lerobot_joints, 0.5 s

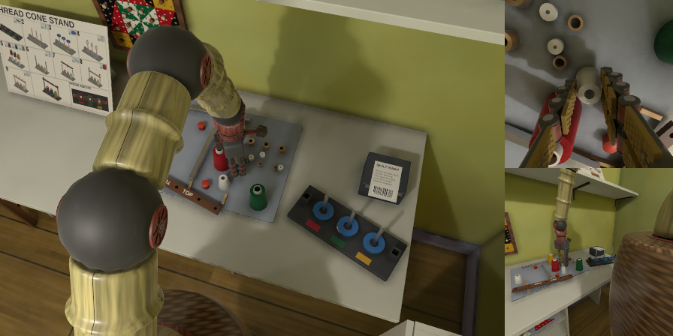R joints 18 41 38 77 -1 24 -110, 590 -180 872, 0 -1 -100, -100 -4 0, 28. Torso joints 412. Base. Camera -16 -197 1931, 49 -2 -87, -13 -99 -4
{"j1.pos": 17.9, "j2.pos": 41.2, "j3.pos": 37.8, "j4.pos": 76.9, "j5.pos": -0.6, "j6.pos": 23.7, "j7.pos": -109.6, "grip.pos": 21, "t1.pos": 412.5, "forward.pos": 0.0, "left.pos": 0.0, "turn_left.pos": 0.0}

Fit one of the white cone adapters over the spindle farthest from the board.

{"j1.pos": 18.2, "j2.pos": 37.3, "j3.pos": 37.7, "j4.pos": 79.5, "j5.pos": 0.0, "j6.pos": 24.7, "j7.pos": -110.0, "grip.pos": 0, "t1.pos": 412.5, "forward.pos": 0.0, "left.pos": 0.1, "turn_left.pos": 0.0}
